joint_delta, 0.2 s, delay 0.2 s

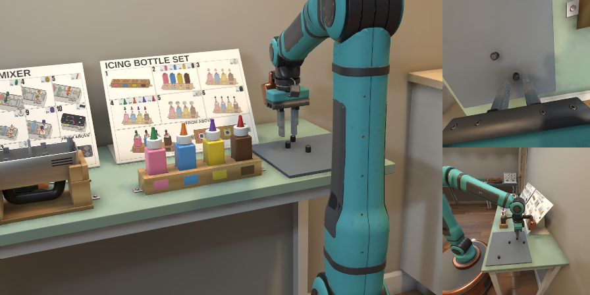R joints 36 -5 116 0 69 -13, 488 -308 59, 0 0 -100, 39 92 0, 27. Camera -494 848 506, 70 -64 -31, -68 -73 -4

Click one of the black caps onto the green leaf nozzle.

R500509525500466500500
